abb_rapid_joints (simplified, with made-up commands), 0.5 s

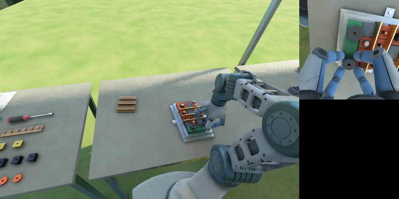R joints 68 -53 -16 135 0 60 22, 346 -212 79, 0 0 -100, 81 -59 0, 38, tips 0 -28 158, 28 0 157, 0 29 158, -28 0 157. Torso joints 528. Base. Camera 19 147 652, 69 -14 -71, -20 -98 0
MoveAbsJ [67.8,-53.1,-15.5,135.4,0.0,60.2,21.7], v10, fine, tool0;
g_MoveTo 37.6;
Set_thumb [0.0,-28.1,157.6];
Set_index [27.9,0.0,157.0];
Set_middle [0.0,28.6,157.7];
Set_ring [-28.4,0.0,157.4];
Set_torso [527.8];
Set_base [0.0,0.0,0.0];

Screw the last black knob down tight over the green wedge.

MoveAbsJ [71.1,-57.5,-13.8,133.9,0.0,59.9,-13.0], v40, fine, tool0;
g_MoveTo 37.8;
Set_thumb [0.0,-28.4,157.8];
Set_index [27.3,0.0,156.9];
Set_middle [0.0,28.2,157.3];
Set_ring [-28.5,0.0,157.3];
